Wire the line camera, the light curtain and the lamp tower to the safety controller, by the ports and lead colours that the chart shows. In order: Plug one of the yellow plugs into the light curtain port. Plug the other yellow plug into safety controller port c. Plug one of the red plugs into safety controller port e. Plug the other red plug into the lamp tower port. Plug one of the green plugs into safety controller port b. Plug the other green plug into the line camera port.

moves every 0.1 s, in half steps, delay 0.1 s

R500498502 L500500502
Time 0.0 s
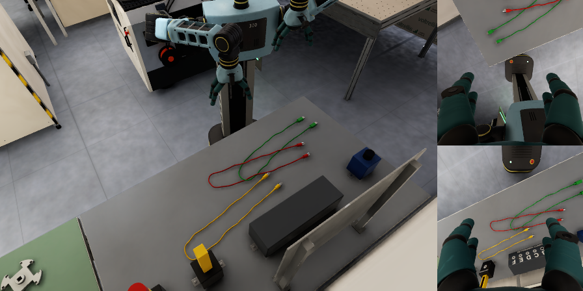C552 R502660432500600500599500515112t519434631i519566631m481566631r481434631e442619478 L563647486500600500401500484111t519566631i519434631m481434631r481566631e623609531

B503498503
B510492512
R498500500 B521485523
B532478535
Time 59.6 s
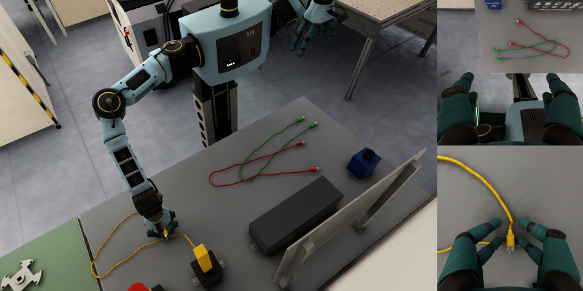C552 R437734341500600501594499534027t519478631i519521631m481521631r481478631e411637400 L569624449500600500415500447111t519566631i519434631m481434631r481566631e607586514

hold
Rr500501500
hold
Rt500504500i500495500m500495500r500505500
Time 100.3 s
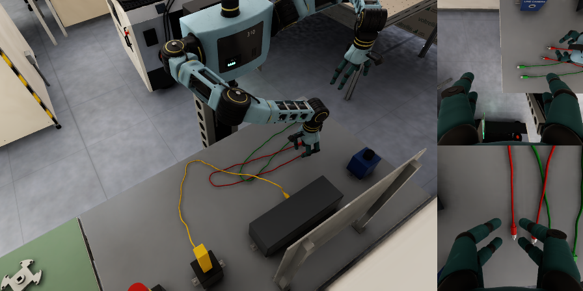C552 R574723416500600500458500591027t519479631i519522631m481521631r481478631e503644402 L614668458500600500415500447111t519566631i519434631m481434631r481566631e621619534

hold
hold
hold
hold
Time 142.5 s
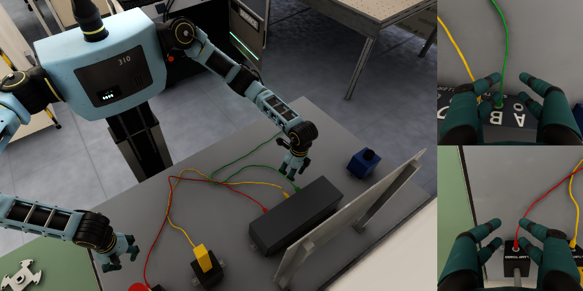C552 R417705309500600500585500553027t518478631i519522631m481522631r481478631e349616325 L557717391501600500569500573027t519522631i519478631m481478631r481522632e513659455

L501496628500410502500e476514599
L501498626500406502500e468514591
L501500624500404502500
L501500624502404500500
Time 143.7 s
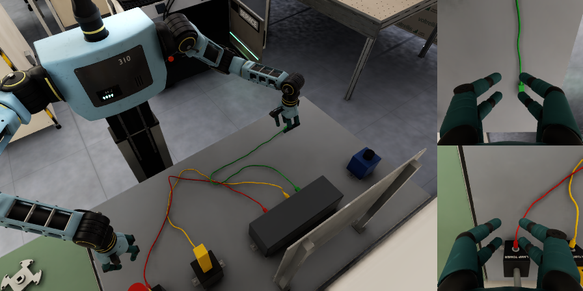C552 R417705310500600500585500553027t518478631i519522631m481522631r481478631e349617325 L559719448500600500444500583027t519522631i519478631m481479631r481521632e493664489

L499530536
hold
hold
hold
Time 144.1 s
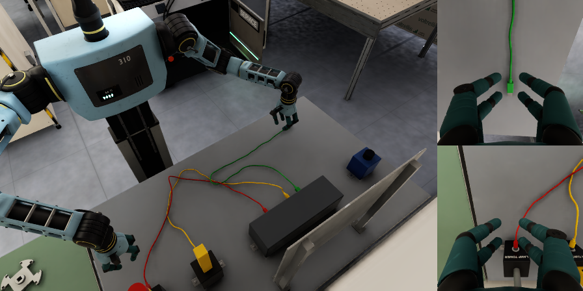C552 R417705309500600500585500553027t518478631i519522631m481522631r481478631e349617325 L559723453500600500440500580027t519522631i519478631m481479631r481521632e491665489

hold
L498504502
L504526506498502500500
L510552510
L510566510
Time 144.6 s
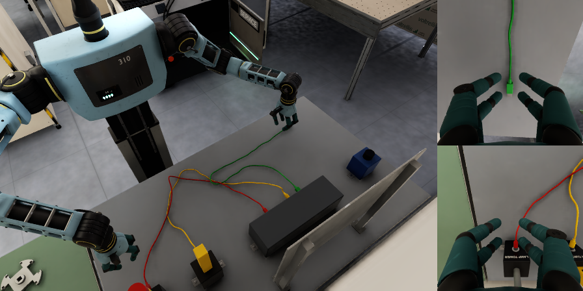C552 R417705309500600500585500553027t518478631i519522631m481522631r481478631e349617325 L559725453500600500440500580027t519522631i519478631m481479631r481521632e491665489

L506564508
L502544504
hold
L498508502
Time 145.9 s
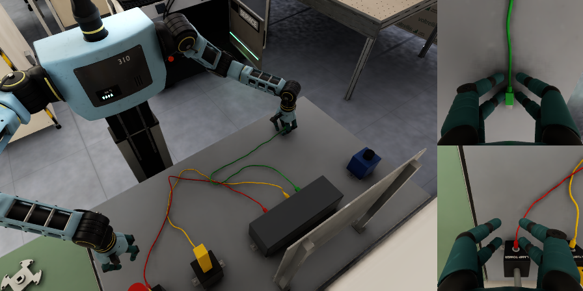C552 R417705309500600500585500553027t518478631i519522631m481522631r481478631e349617325 L560734454500600500440500580014t519515631i519484631m481485631r481515631e492666486

Lt500495500i500504500m500505500r500495500
Lt500495500i500504501m500499500r500499500
Lt500495500i500504501m500499500
Lt500495500i500504500
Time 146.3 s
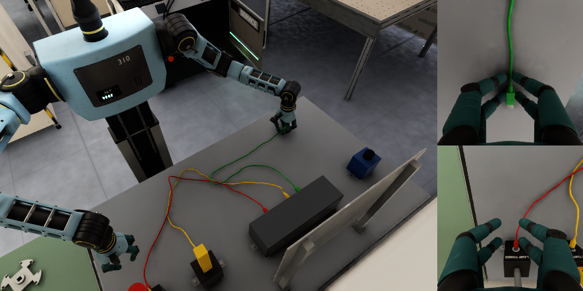C552 R417705309500600500585500553027t518478631i519522631m481522631r481478631e349617325 L560734454500600500440500580004t519509631i519488631m481486631r481515632e492666486

Lt500495500i500506500
Lt500495500
Lt500494500i500506500
Li500507499
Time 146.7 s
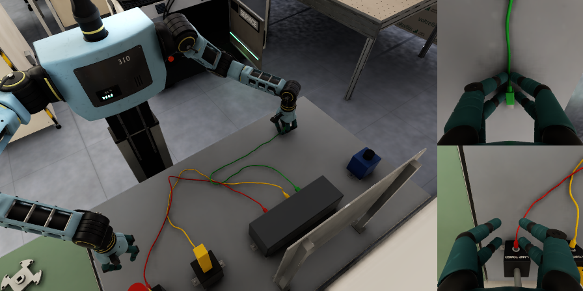C552 R417705309500600500585500553027t518478631i519522631m481522631r481478631e349617325 L560734454500600500440500580000t519506632i519489632m481485632r481515632e492666486

Lt500493497i500510496m500508497r500492497
Lt500485492i500523488m500521491r500479491
L498504502t500478486i500533479m500531483r500469483
L498486500502504500500t500476485i500535477m500532481r500468481
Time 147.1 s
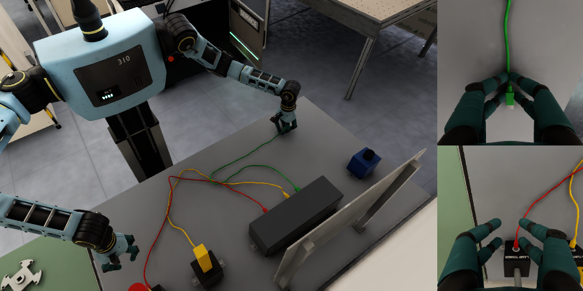C552 R417705309500600500585500553027t518478631i519522631m481522631r481478631e349617325 L560734454500600499440500580000t519505632i519490632m481487631r481513631e492666486

L496464496502512500500
L490444480500534500500i500534478
L481434462500558500500
L473440445500580500500
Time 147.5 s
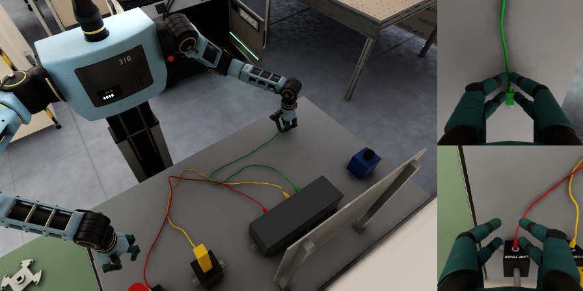C552 R417705309500600500585500553027t518478631i519522631m481522631r481478631e349617325 L560728452500600500452500588000t519505632i519490632m481488631r481512631e493664489

L468452433500594500500
L466466427500602500500
L466478425500606502500
L466484427500608502500
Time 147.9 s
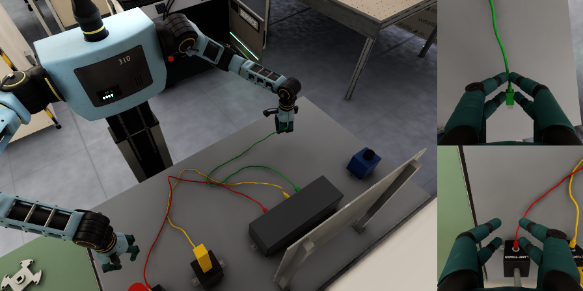C552 R417705309500600500585500553027t518478631i519522631m481522631r481478631e349617325 L555722441501600501501499600000t519504632i519490632m481488631r481512631e496660491

L466484427498610502500
L464484425498608500500
L462484423498608500500
L462484417500602500500
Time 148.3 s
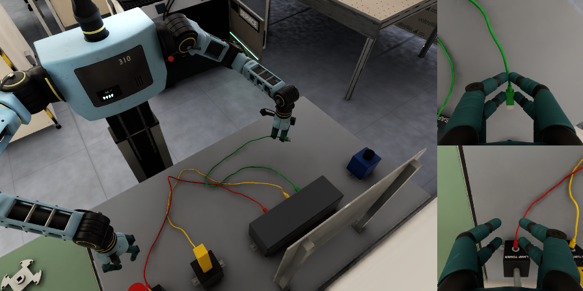C552 R417705309500600500585500553027t518478631i519522631m481522631r481478631e349616325 L550720429501600500555500583000t519504632i519491632m481488631r481512631e502657489

L460484415500594500500e537492461
L462484415500570502500
L464484423498544502500
L475488445498522500500
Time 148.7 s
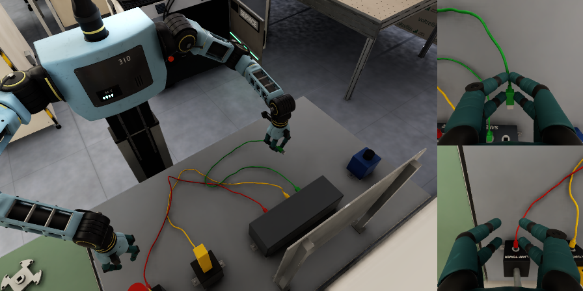C552 R417705309500600500585500553027t518478631i519522631m481522631r481478631e349616325 L544717416500600501585499553000t519504632i519491632m481488631r481512631e508656483

hold
L492496488
hold
hold
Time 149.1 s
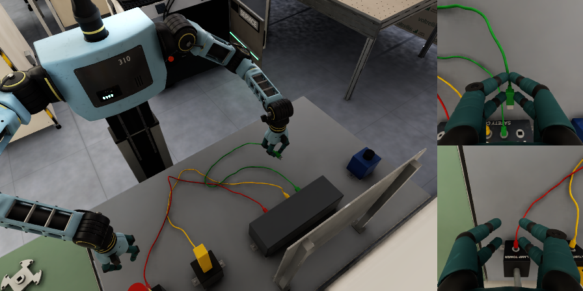C552 R417705309500600500585500553027t518478631i519522631m481522631r481478631e349616325 L543717412501600500587499550000t519504632i519491632m481488631r481512631e508657481

hold
hold
B500506500
B501516500
B502528500
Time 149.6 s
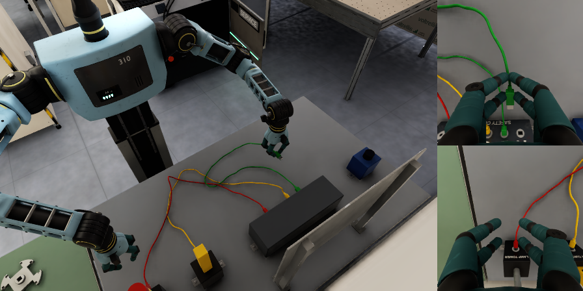C552 R417706310500600500585500553027t518478631i519522631m481522631r481478631e352616326 L543716412501600500587499550000t519504632i519491632m481488631r481512631e511657482

B503539500
B504548500
B505555500
B505560500
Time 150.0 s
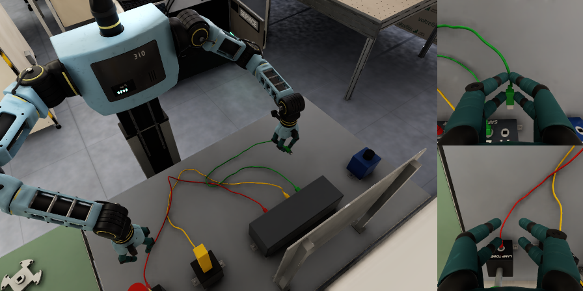C552 R433705318500600500585500553027t518478631i519522631m481522631r481478631e368616334 L559717421501600500587500550000t519504632i519491632m481488631r481512631e527657491

B505563500
B505562500
B504559500
B504554500
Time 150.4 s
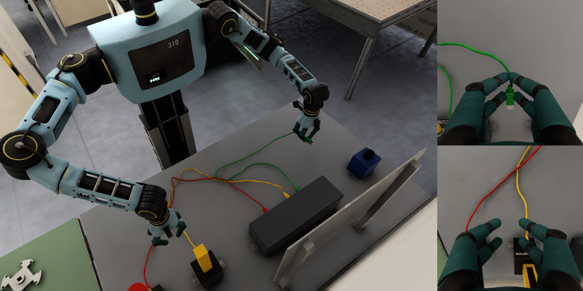C552 R455705330500600500585500553027t518478631i519522631m481522631r481478631e390616346 L581717432500600500587500550000t519504632i519491632m481488631r481512631e549657503

B504548500
B503539500
B502528500
B501515500
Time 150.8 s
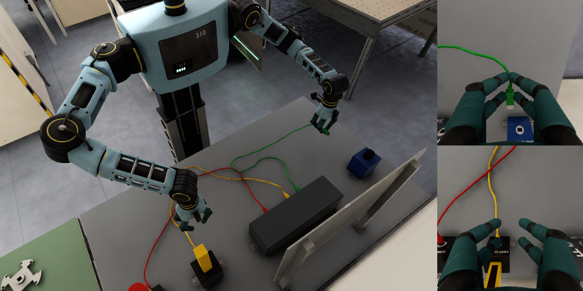C552 R472705339500600500585500553027t518478631i519522631m481522631r481478631e405616354 L598717441500600500587500550000t519504632i519491632m481488631r481512631e564657510

hold
hold
hold
hold
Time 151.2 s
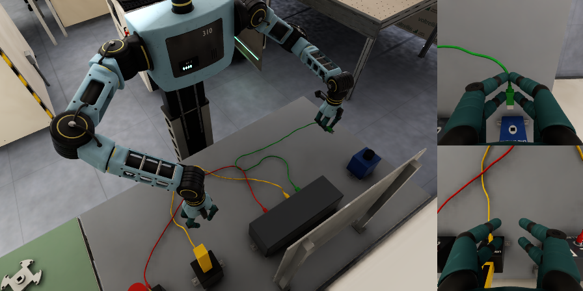C552 R474705339500600500585500553027t518478631i519522631m481522631r481478631e406616355 L600716442501600500587500550000t519504632i519491632m481488631r481512631e565657511

hold
hold
hold
hold
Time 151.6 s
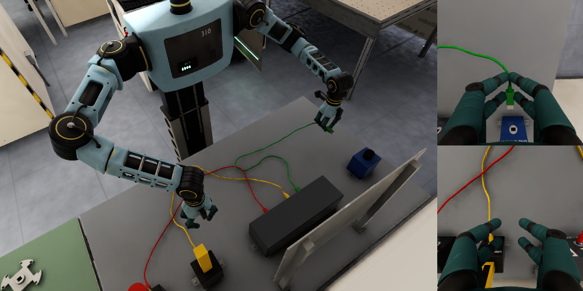C552 R474705340500600500585500553027t518478631i519522631m481522631r481478631e406616355 L600717442500600500587500550000t519504632i519491632m481488631r481512631e565657511

hold
hold
hold
L514500480
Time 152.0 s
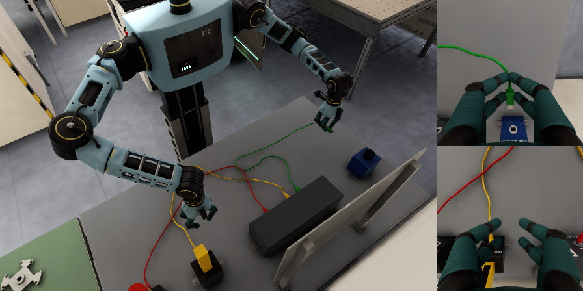C552 R474705339500600500585500553027t518478631i519522631m481522631r481478631e406616355 L600717442501600500587500550000t519504632i519491632m481488631r481512631e565657511

L529504455
L550518421
L566532398500500500500
L566540396
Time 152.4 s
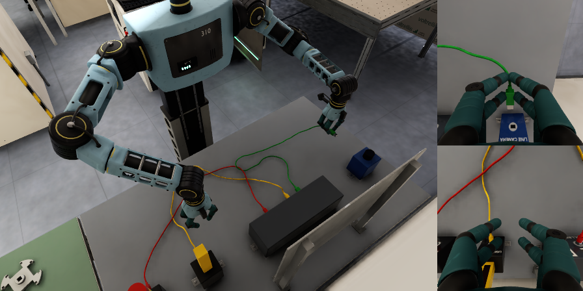C552 R474705340500600500585500553027t518478631i519522631m481522631r481478631e406616355 L604718435500600500587500550000t519504632i519491632m481488631r481512631e568659499

L556536409
L535524439
L517512468
hold
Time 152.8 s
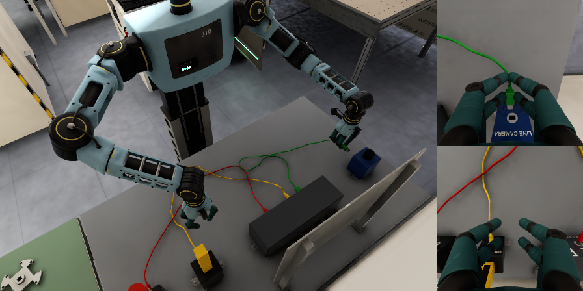C552 R474705339500600500585500553027t518478631i519522631m481522631r481478631e406616355 L613724422499600501587500550000t519504632i519491632m481488631r481512631e570659484

hold
hold
hold
hold
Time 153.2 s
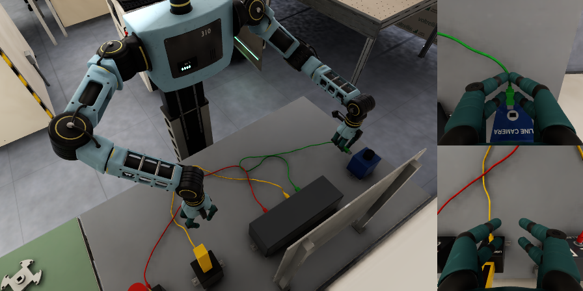C552 R474705339500600500585500553027t518478631i519522631m481522631r481478631e406616355 L613724421500600500587500550000t519504632i519491632m481488631r481512631e570660483

hold
L500498504
hold
hold
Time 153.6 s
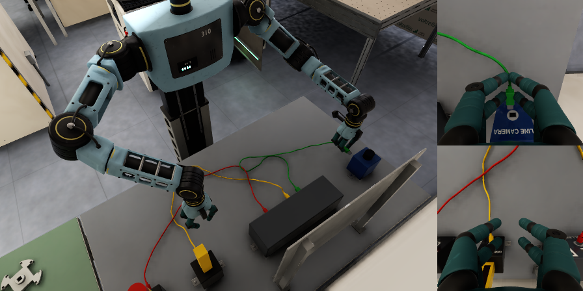C552 R474705339500600500585500553027t518478631i519522631m481522631r481478631e406616355 L614724421500600500587500550000t519504632i519491632m481488631r481512631e570660484

hold
hold
L506500496
L510500492
L514502488
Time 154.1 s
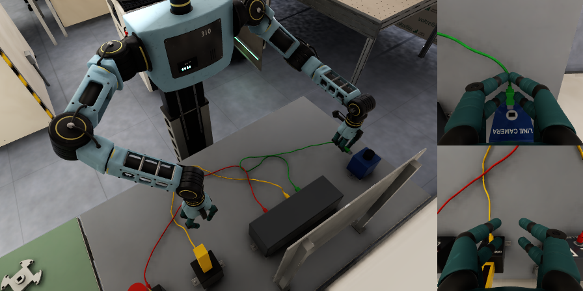C552 R474705339500600500585500553027t518478631i519522631m481522631r481478631e406616355 L614725420500600500587500550000t519504632i519491632m481488631r481512631e570659482

L514500484500498500500
L512498482
L512498482
L510498482
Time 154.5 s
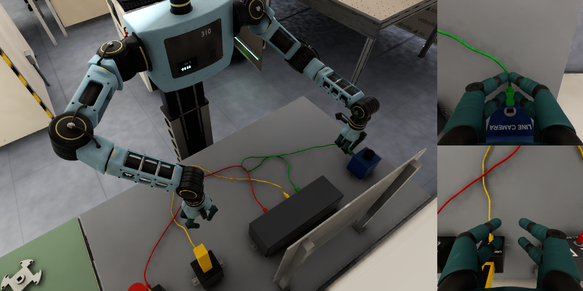C552 R474705339500600500585500553027t518478631i519522631m481522631r481478631e406616355 L616725418500600500586500550000t519504632i519491632m481488631r481512631e570659479

L512498482
L510498482
L512498480
L513496478
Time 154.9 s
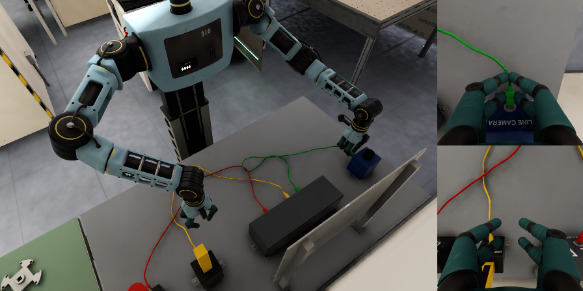C552 R474705340500600500585500553027t518478631i519522631m481522631r481478631e406616355 L618725415500600500586500551000t519504632i519491632m481488631r481512631e571657474

L513498478
L512496480
hold
hold
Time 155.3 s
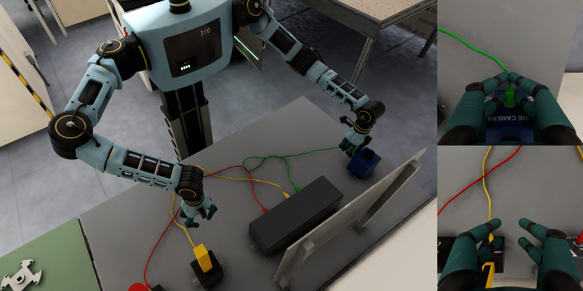C552 R473705340500600500585500553027t518478631i519522631m481522631r481478631e406616355 L619725414499600501586500551000t519504632i519491632m481487631r481512631e571656470

hold
hold
L502498498
L496498506
L496498506
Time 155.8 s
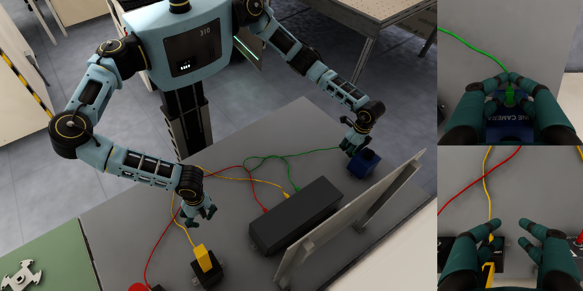C552 R473705340500600500585500553027t518478631i519522631m481522631r481478631e406617355 L619725414500600501586500551000t519504632i519491632m481488631r481512631e571656471

hold
hold
hold
hold
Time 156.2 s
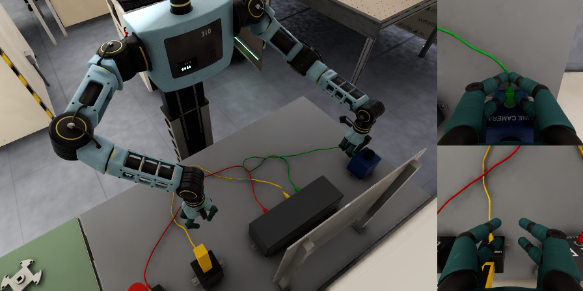C552 R474705339500600500585500553027t518478631i519522631m481522631r481478631e406616355 L619725414500600500586500551000t519504632i519491632m481488631r481512631e571657473

hold
hold
L498498504
hold
L496498506
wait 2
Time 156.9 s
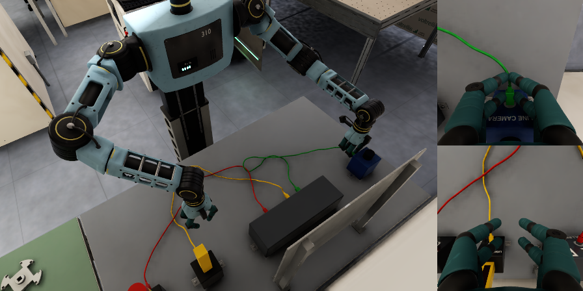C552 R474705339500600500585500553027t518478631i519522631m481522631r481478631e406616355 L619725414500600500586500551000t519504632i519491632m481488631r481512631e571657473

hold
hold
R488492518 L498498504t499482489i500529482m500527485r500473485
R477484535 L498498502t499499496i500510493m500510494r500490494
R467478549 Lt499520500i500487499m500489500r500511500
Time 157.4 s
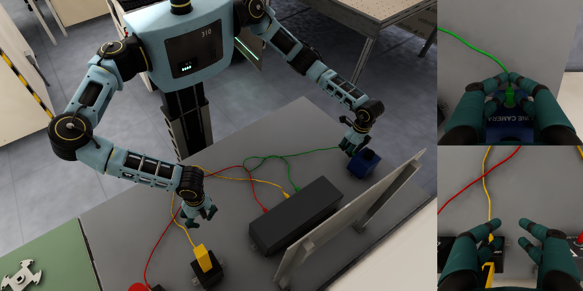C552 R473705340500600500585500553027t518478631i519522631m481522631r481478631e406616355 L619725414500600500586500551000t519504632i519491632m481487631r481512631e571657474

R463474555 L496494504t499525500i500478499m500482500r500519500
R463476557 L492474512t499528500i500474500m500479500r500521500
R463476557 L483450524t500514500i500483500m500486500r500514500e503506538
R463476555 L465424547t500504500i500493500m500495500r500505500
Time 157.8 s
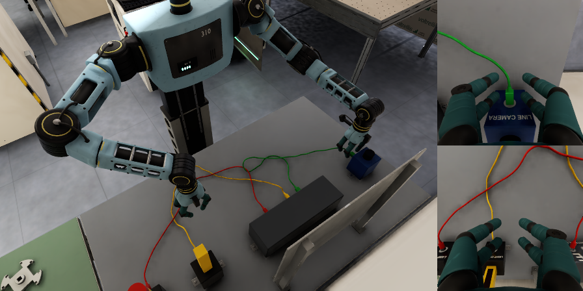C552 R468701348500600500585500553027t518478631i519522631m481522631r481478631e399615356 L618723415500600500586500551043t518530631i519471631m481471631r481529631e571657474

R465476553 L446408571i500499500
R475482541 L430404594i500501500
L420408604
L424422596e491482614
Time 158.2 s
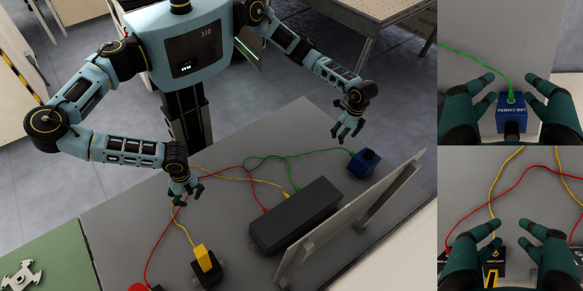C552 R463698355500600500585500553027t518478631i519522631m481522631r481478631e392614359 L611710425501600499586499551047t518531631i519468631m481469631r481532631e571658489

L438438578e488482588
R498500500 L457460551
hold
hold
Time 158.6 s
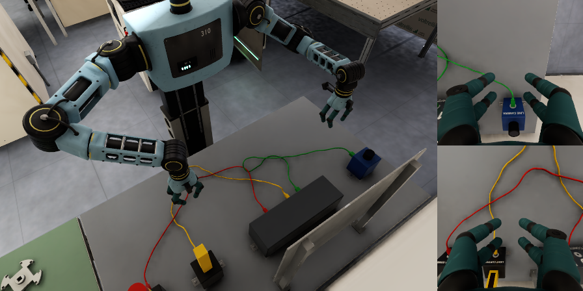C552 R463698356500600500585500553027t518478631i519522631m481522631r481478631e392614359 L602701437501600499586499551046t518531631i519468631m481469631r481532631e570655505

hold
hold
hold
hold
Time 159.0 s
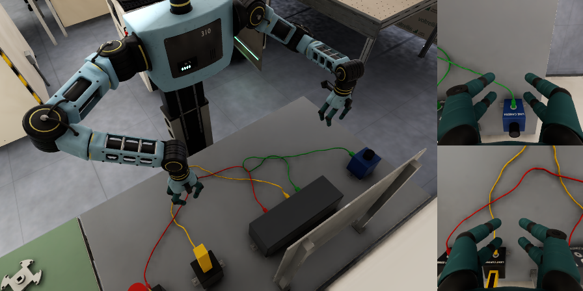C552 R463698356500600500585500553027t518478631i519522631m481522631r481478631e392614359 L601700437500600500586500551046t518531631i519468631m481469631r481532631e569654507

hold
hold
hold
hold
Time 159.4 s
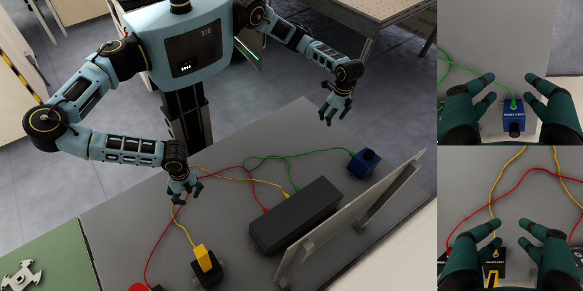C552 R463698356500600500585500553027t518478631i519522631m481522631r481478631e392614359 L601700437500600500586500551046t518531631i519468631m481469631r481532631e569654507

hold
hold
hold
hold
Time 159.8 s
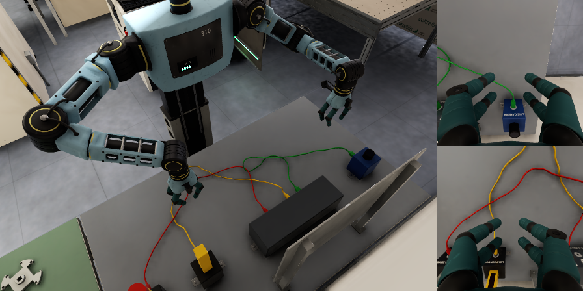C552 R463698356500600500585500553027t518478631i519522631m481522631r481478631e392614359 L601700437500600500586500551046t518531631i519468631m481469631r481532631e569654507

done
